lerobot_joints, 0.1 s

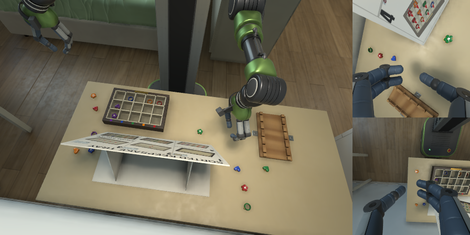R joints 21 -17 134 -34 -94 -129, 323 -380 254, 0 0 -100, -13 99 0, 22, tips 0 -20 146, 12 19 146, -12 19 146. L joints 5 2 92 11 -112 16, 489 240 104, 34 4 -94, -87 -35 -33, 30, tips 0 24 129, 12 -23 131, -12 -23 131. Torso joints 761. Base. Camera 797 56 730, -48 -3 -88, -11 99 3
{"right_j1.pos": 21.0, "right_j2.pos": -17.0, "right_j3.pos": 134.4, "right_j4.pos": -34.3, "right_j5.pos": -94.5, "right_j6.pos": -128.6, "right_grip.pos": 18, "right_thumb_x.pos": 0.0, "right_thumb_y.pos": -20.1, "right_thumb_z.pos": 145.7, "right_index_x.pos": 11.5, "right_index_y.pos": 19.1, "right_index_z.pos": 146.4, "right_middle_x.pos": -11.5, "right_middle_y.pos": 19.1, "right_middle_z.pos": 146.4, "left_j1.pos": 5.4, "left_j2.pos": 1.9, "left_j3.pos": 92.3, "left_j4.pos": 10.7, "left_j5.pos": -112.5, "left_j6.pos": 16.5, "left_grip.pos": 23, "left_thumb_x.pos": 0.0, "left_thumb_y.pos": 23.8, "left_thumb_z.pos": 129.3, "left_index_x.pos": 11.5, "left_index_y.pos": -22.7, "left_index_z.pos": 131.1, "left_middle_x.pos": -11.5, "left_middle_y.pos": -22.9, "left_middle_z.pos": 130.7, "t1.pos": 761.3, "forward.pos": 0.0, "left.pos": 0.0, "turn_left.pos": 0.0}

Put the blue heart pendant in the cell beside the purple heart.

{"right_j1.pos": 21.0, "right_j2.pos": -17.0, "right_j3.pos": 134.4, "right_j4.pos": -34.4, "right_j5.pos": -94.5, "right_j6.pos": -128.6, "right_grip.pos": 18, "right_thumb_x.pos": 0.0, "right_thumb_y.pos": -19.6, "right_thumb_z.pos": 145.7, "right_index_x.pos": 11.5, "right_index_y.pos": 19.2, "right_index_z.pos": 146.4, "right_middle_x.pos": -11.5, "right_middle_y.pos": 19.2, "right_middle_z.pos": 146.4, "left_j1.pos": 6.3, "left_j2.pos": 3.0, "left_j3.pos": 90.9, "left_j4.pos": 13.0, "left_j5.pos": -112.8, "left_j6.pos": 20.2, "left_grip.pos": 24, "left_thumb_x.pos": 0.0, "left_thumb_y.pos": 23.7, "left_thumb_z.pos": 129.2, "left_index_x.pos": 11.5, "left_index_y.pos": -22.5, "left_index_z.pos": 131.0, "left_middle_x.pos": -11.5, "left_middle_y.pos": -23.0, "left_middle_z.pos": 130.6, "t1.pos": 761.3, "forward.pos": 0.1, "left.pos": -0.1, "turn_left.pos": 0.0}
